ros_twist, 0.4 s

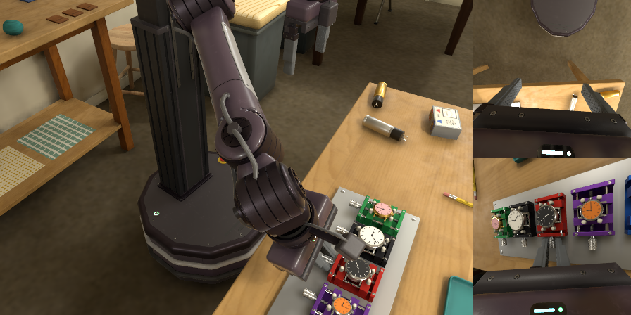R 605 -357 830, 25 43 -87, 13 -90 -41, 12. L 371 -62 974, 0 0 -100, 0 100 0, 110. Camera 715 -710 1344, -47 58 -67, 78 63 0

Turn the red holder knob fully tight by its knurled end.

right_twist: {linear: {x: -0.001, y: 0.005, z: 0.000}, angular: {x: -0.39, y: -0.05, z: -0.01}}
right_gripper: {position: 0.027}
left_twist: {linear: {x: 0.000, y: 0.000, z: 0.001}, angular: {x: 0.00, y: 0.00, z: 0.00}}
left_gripper: {position: 0.110}
